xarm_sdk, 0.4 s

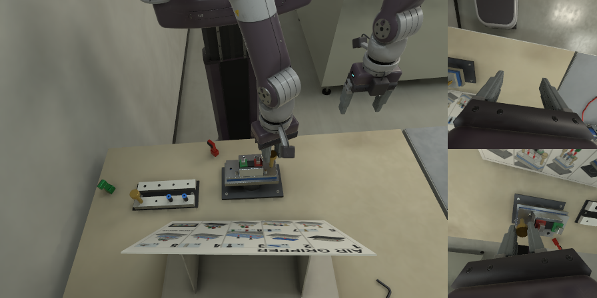R 465 34 153, 0 -1 -100, 24 -97 0, 25. L 386 280 192, 1 0 -100, 12 99 0, 76. Base. Camera 837 -75 719, -59 -2 -81, 11 99 -10
right.set_servo_cartesian([465.4, 33.6, 152.7, 179.8, 0.3, 13.6])
right.set_gripper_position(223)
left.set_servo_cartesian([386.0, 279.9, 192.0, -180.0, 0.3, 173.3])
left.set_gripper_position(686)
base.move(0.0, 0.0, 0.0)

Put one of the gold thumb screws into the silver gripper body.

right.set_servo_cartesian([464.8, 33.3, 149.6, 179.8, 0.3, 13.6])
right.set_gripper_position(3)
left.set_servo_cartesian([385.7, 280.1, 192.0, -180.0, 0.3, 173.3])
